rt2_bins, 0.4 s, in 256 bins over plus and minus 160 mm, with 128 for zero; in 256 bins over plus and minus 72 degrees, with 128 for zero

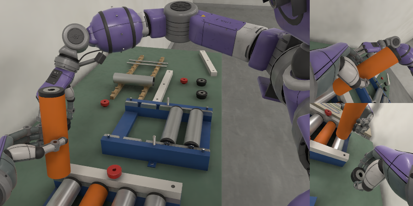R 630 -101 945, 1 1 -100, 31 95 1, 40, tips 15 20 124, 24 74 125, 6 75 125, -10 42 56. L 556 42 1013, -51 -85 -15, -86 50 8, 42, tips 15 -18 124, 22 -74 125, 4 -75 125, -13 -75 121. Base. Camera 266 411 1345, 18 -84 -51, -98 -21 1

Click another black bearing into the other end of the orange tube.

0 128 128 128 128 128 128 188 128 128 128 128 128 128 128 128 128 128 128 128 128 128 128 128 128 128 185 128 128 128 128 128 128 128 128 128 128 128 128 128 126 128
